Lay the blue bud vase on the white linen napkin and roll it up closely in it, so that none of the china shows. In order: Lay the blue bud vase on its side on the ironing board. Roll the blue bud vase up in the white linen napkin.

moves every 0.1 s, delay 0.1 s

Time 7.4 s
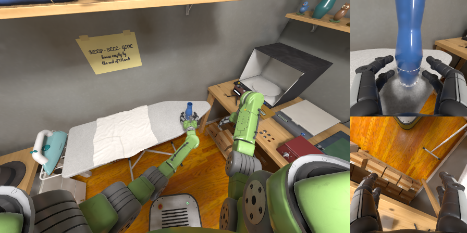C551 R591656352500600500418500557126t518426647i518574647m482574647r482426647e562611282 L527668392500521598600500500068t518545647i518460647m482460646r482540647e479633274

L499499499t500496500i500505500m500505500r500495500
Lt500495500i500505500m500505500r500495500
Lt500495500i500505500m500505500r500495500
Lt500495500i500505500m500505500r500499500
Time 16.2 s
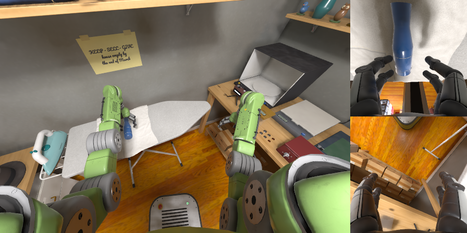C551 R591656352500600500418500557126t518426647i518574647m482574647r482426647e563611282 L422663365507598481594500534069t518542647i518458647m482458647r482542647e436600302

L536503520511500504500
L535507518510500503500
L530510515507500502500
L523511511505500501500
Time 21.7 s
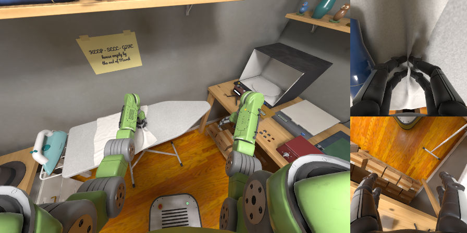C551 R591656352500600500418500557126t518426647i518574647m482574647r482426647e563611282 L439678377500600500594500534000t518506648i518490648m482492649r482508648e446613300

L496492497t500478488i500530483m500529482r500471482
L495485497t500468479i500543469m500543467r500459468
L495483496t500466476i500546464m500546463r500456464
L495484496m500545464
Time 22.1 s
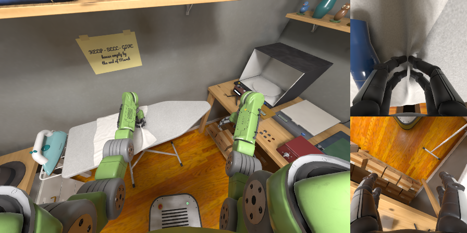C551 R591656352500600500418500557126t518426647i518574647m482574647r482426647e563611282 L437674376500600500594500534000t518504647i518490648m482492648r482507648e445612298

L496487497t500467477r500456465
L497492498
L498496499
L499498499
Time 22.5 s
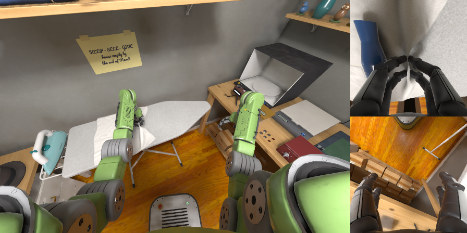C551 R591656352500600500418500557126t518426647i518574647m482574647r482426647e563611282 L436670375500600500594500534000t518504647i518490648m482492648r482507647e444611298

hold
hold
hold
L497496498
L493493497
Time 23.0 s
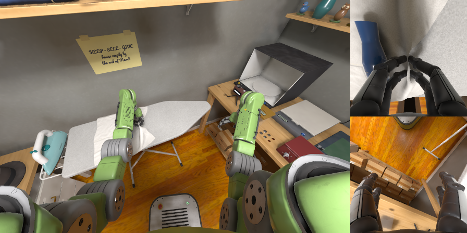C551 R591656352500600500418500557126t518426647i518574647m482574647r482426647e563611282 L436670375500600500594500534000t518504647i518490648m482492648r482507647e444611298

L488488494
L482484492
L476482490
L471484488
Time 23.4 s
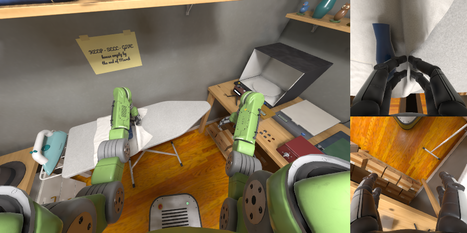C551 R591656352500600500418500557126t518426647i518574647m482574647r482426647e563611282 L430664373500600500594500534000t518504647i518490648m482492648r482507647e442610297

L468488488
L466493487
L466496487
L467498487
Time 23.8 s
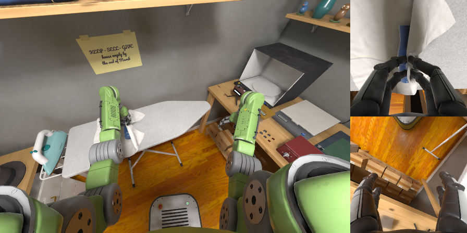C551 R591656352500600500418500557126t518426647i518574647m482574647r482426647e563611282 L416660368500600500594500534000t518504647i518490648m482492648r482507647e437608294

L468500487
L469502487
L470504488
L472506489
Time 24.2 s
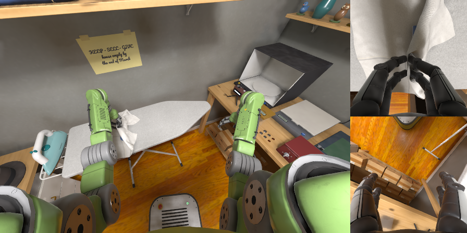C551 R591656352500600500418500557126t518426647i518574647m482574647r482426647e563611282 L402660363500600500594500534000t518504647i518490648m482492648r482507647e431608292

L475509490
L478512491
L481514492
L483515493
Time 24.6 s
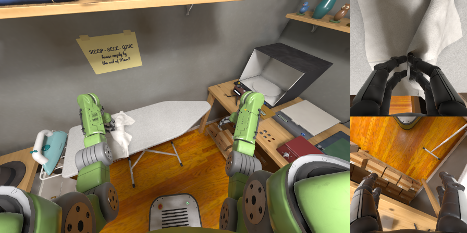C551 R591656352500600500418500557126t518426647i518574647m482574647r482426647e563611282 L392665360500600500594500533000t518504647i518490648m482492648r482507647e426609291

L487516494
L490516495
L494515496
L496512497
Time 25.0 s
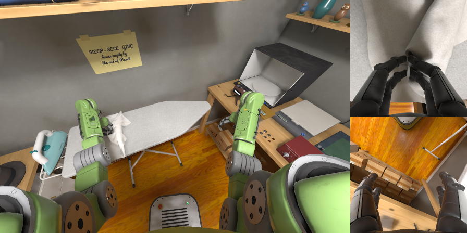C551 R591656352500600500418500557126t518426647i518574647m482574647r482426647e563611282 L386672358500600500594500534000t518504647i518490648m482492648r482507647e424611290

L498508498
L499504499
L500502499
hold
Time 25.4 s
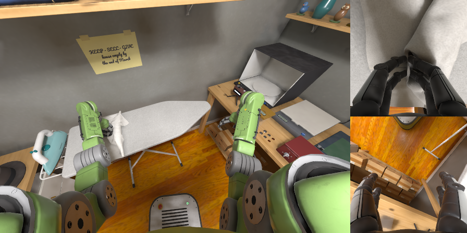C551 R591656352500600500418500557126t518426647i518574647m482574647r482426647e563611282 L385676357500600500594500534000t518504647i518490648m482492648r482507647e423612290

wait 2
L500500498t500468477i500546465m500545465r500457466
L499499498t500477485i500536477m500534477r500467477
L498498498t500498495i500512492m500510492r500491492
L497498498t500513499i500493498m500491498r500509498
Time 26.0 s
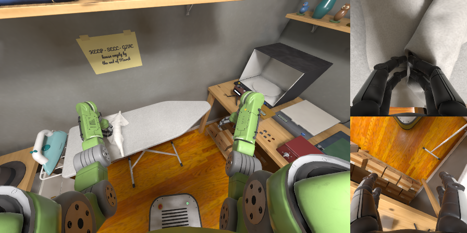C551 R591656352500600500418500557126t518426647i518574647m482574647r482426647e563611282 L385676357500600500594500533000t518505647i518490648m482492647r482507647e423612290

L498496498t500515500i500489500m500488500r500512500
L499494498t500515501i500486501m500486501r500514501
L500490499t500506500i500493501m500492501r500509501
L500485499501499501500t500501500m500498500r500503500
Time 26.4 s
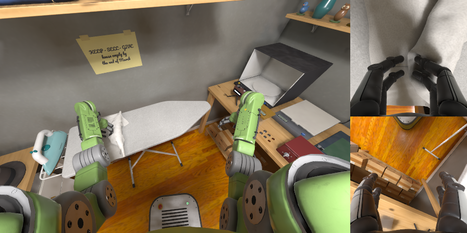C551 R591656352500600500418500557126t518426647i518574647m482574647r482426647e563611282 L384674357500600500594500534024t518521646i518481647m482481646r482519646e423612289

L501479499503497504500i500502500m500502500r500499500
L502476499505494508500t500494498i500511497m500510497r500490497
L505474499507490513500t500488496i500519493m500518493r500481494
L508476499509488516500t500499500i500502500m500501500r500499500
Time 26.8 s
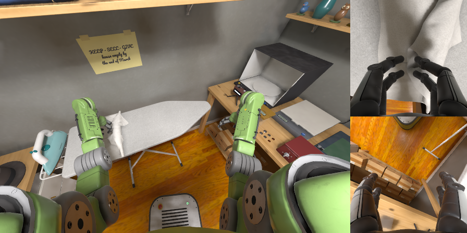C551 R591656352500600500418500557126t518426647i518574647m482574647r482426647e563611282 L384665357491599506591506540016t518517645i518486645m482485645r482515645e425612287

L510481499511486518500t500504502i500492503m500492503r500507503
L511486499511485520500i500488504
L511491499511485520500m500494502
L510495499512485520500
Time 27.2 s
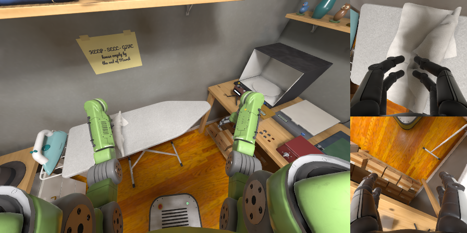C551 R591656352500600500418500557126t518426647i518574647m482574647r482426647e563611282 L387657357462591516577521560020t518518646i518483646m482482646r482518646e436619278

L510497499512485520500
L511497499512485520500
L511498498512485520500
L511499499512484520500
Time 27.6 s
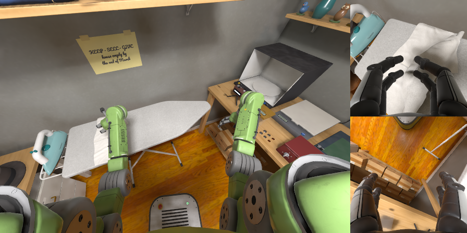C551 R591656352500600500418500557126t518426647i518574647m482574647r482426647e563611282 L391655357434572519554528580022t518519646i518481647m482481647r482519647e445627271

L511500499512484520500
L510502500512485520500
L510504500512485520500
L510504500512485520500
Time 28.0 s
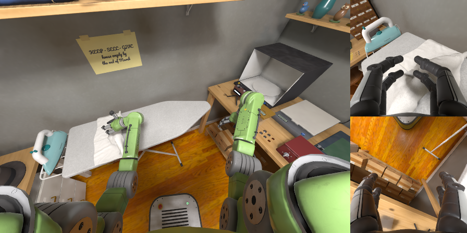C551 R591656352500600500418500557126t518426647i518574647m482574647r482426647e563611282 L395655357412546512526524594022t518519646i518481647m482481647r482519647e450630272

L511505499513485520500
L510505500512485520500
L509504500511486518500
L507503500510489515500
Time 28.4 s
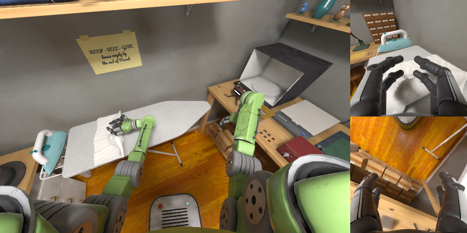C551 R591656352500600500418500557126t518426647i518574647m482574647r482426647e563611282 L399657357402517497498510599022t518519646i518481647m482481647r482519647e454629282

L505502499507492511500
L502501499504495506500
L500500498502497502500
hold
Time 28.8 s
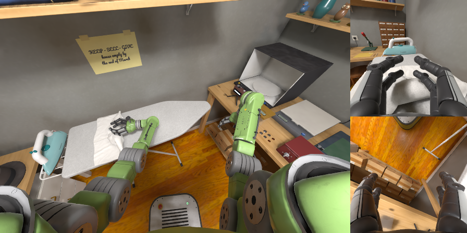C551 R591656352500600500418500557126t518426647i518574647m482574647r482426647e563611282 L401657357401504487487500599022t518519646i518481647m482481647r482519647e456624293

L499499498500500500500
hold
Lt500498500i500503500m500503500r500497500
L499502499t500495500i500505500m500505500r500495500
L499505498i500505500m500505500r500495500
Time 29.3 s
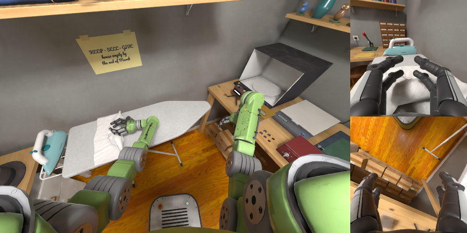C551 R591656352500600500418500557126t518426647i518574647m482574647r482426647e563611282 L401657357401503487487500599021t518519646i518481647m482482647r482518647e456624295

L498508498t500495500i500505500m500505500r500495500
L496510498t500495500i500505500m500505500r500495500
L490510495t500495500i500505500m500505500r500495500
L483507493t500495500i500505500m500505500r500495500
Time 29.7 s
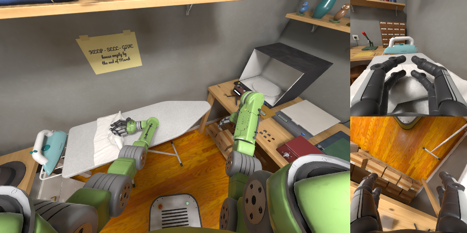C551 R591656352500600500418500557126t518426647i518574647m482574647r482426647e563611282 L401661356401503487487500599009t518512646i518487647m482488647r482512647e456623296

L476504489t500495500i500505500m500505500r500495500
L470502487t500495500i500505500m500506500r500494500
L467502486t500495500i500505500m500506500r500494500
L467502487t500495500i500506500m500506500r500494500
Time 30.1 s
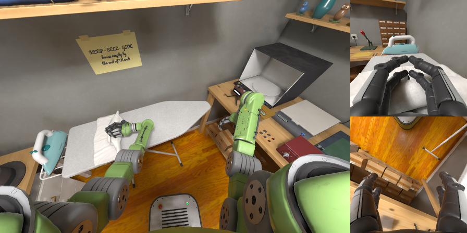C551 R591656352499600500418500557126t518426647i518574647m482574647r482426647e562611282 L391662353401503487487499599000t518506647i518492647m482493647r482507647e451626292

L467501487t500494500i500507499m500507499r500493499
L467501487t500494497i500510495m500510495r500490495
L468501486t500483491i500525486m500525486r500475486
L468501486t500472482i500539473m500539473r500461473
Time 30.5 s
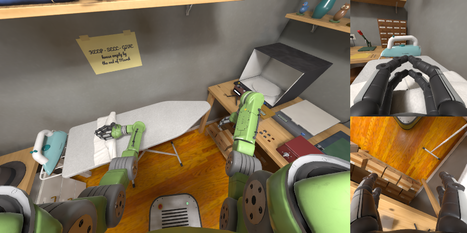C551 R591656352499600500418500557126t518426647i518574647m482574647r482426647e563611282 L377662349401504487487500599000t518505648i518493649m482494649r482506649e446630286

L468501486t500466476i500546463m500546462r500454462
L469500487t500467477m500546463
L474497489r500455463
L481494492m500545463
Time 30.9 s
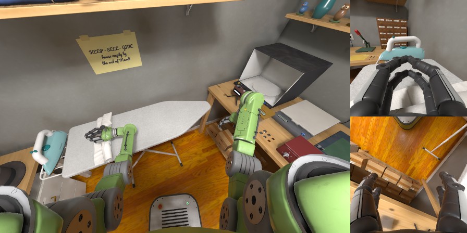C551 R591656352500600500418500557126t518426647i518574647m482574647r482426647e563611282 L364662344401504487487499599000t519503647i518494648m482495648r482504648e442632281

L491491495
L502488499
L517490505
L529493509t500502500i500502499m500500499r500500499
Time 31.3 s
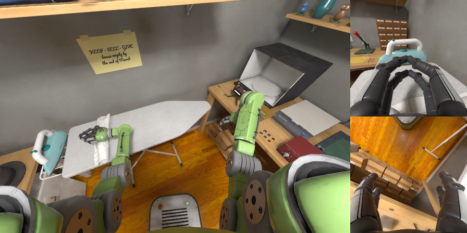C551 R591656352500600500418500557126t518426647i518574647m482574647r482426647e563611282 L360659342401504487487500599000t519502647i518494648m482496648r482504648e441633279

L537495513t500503500i500501499m500499499r500501499
L539498513t500503499i500501499m500499499r500501499
L531499510t500495496i500509495m500508495r500492495
L519499506t500493496i500511495m500511495r500489495
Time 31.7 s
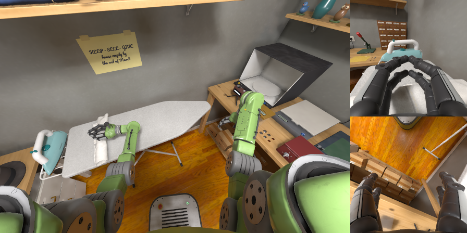C551 R591656352500600500418500557126t518426647i518574647m482574647r482426647e563611282 L374657347401503487487500599000t518506647i518493648m482493647r482507647e446631282

L509500502t500490495i500514493m500514493r500486493
Lt500497499i500505498m500505498r500495498
hold
Lt500498499m500504498r500496498
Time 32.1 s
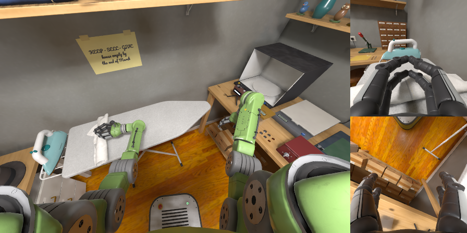C551 R591656352500600500418500557126t518426647i518574647m482574647r482426647e563611282 L380657349401503487487500599000t518506646i518494647m482494646r482506646e448630284

hold
L499501499
L498504499i500504498
L497508498
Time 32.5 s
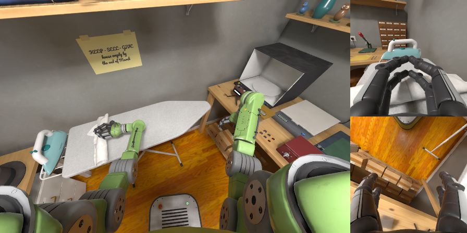C551 R591656352500600500418500557126t518426647i518574647m482574647r482426647e563611282 L380657349401503487487500599000t518506646i518494647m482494646r482506647e447630284

L495510497
L490510495m500504498r500496498
L484508493
L478505491
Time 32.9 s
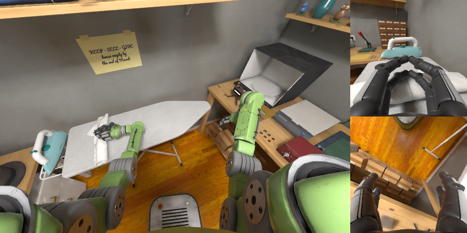C551 R591656352500600500418500557126t518426647i518574647m482574647r482426647e563611282 L377661348401503487487500599000t518506646i518494647m482494646r482506646e446630285

L473502489t500489496i500514494m500515494r500485494
L470502487t500477488i500531482m500531482r500469482
L469503487t500468479i500543467m500543467r500457467
L469502487t500468478i500544465m500544465r500456465
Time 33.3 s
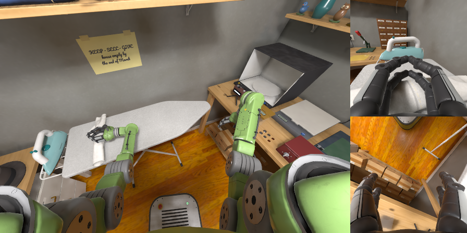C551 R591656352499600500418500557126t518426647i518574647m482574647r482426647e562611283 L366662345401503487487500599000t518504646i518494647m482495646r482505646e442632282

L469502487
L469502487t500469479i500545465
L470502487m500544466r500456466
L470502487
